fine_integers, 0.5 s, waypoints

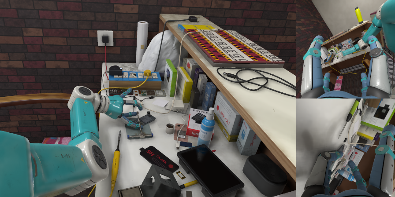R 593 -537 41, 26 -88 -40, -31 -47 83, 22, tips 0 -18 123, 96 0 109, 0 18 123, -66 0 124. L 338 64 345, 8 -99 -7, -95 -10 31, 126, tips 0 73 123, 73 0 123, 0 -73 123, -73 0 123. Camera -131 -443 528, 85 -16 -51, -14 -99 7
59299,-53681,4092,20066,-1606,4744,2240,0,-1765,12315,9632,0,10850,0,1815,12310,-6641,0,12429,33824,6392,34542,14480,-9634,10096,12610,0,7273,12311,7281,0,12308,0,-7281,12307,-7281,0,12308

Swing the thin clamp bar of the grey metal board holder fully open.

57792,-54509,1308,20534,-2514,4476,2276,0,-1758,12318,9603,0,10806,0,1842,12289,-11904,0,7203,33886,6100,34543,14504,-9655,10086,12610,0,7274,12311,7282,0,12307,0,-7281,12307,-7282,0,12307
